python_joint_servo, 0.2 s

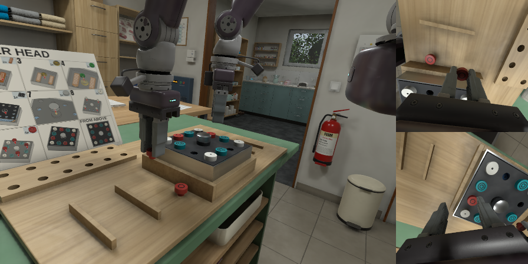R joints -28 34 34 81 1 30 -8, 433 14 134, 1 1 -100, -58 81 0, 60. L joints 6 36 38 84 1 22 -96, 449 230 88, 0 -1 -100, 100 1 0, 24. Torso joints 850. Base. Camera 121 534 262, 56 -78 -28, -80 -60 9
right.servo_j([-0.494, 0.594, 0.590, 1.416, 0.010, 0.526, -0.138])
right.gripper.move(0.060)
left.servo_j([0.105, 0.629, 0.667, 1.467, 0.015, 0.375, -1.679])
left.gripper.move(0.024)
torso.move(0.850)
base.move(0.000, 0.000, 0.000)

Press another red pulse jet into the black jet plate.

right.servo_j([-0.362, 0.513, 0.609, 1.492, 0.009, 0.517, -0.270])
left.servo_j([0.063, 0.469, 0.664, 1.589, 0.014, 0.423, -1.637])
left.gripper.move(0.012)
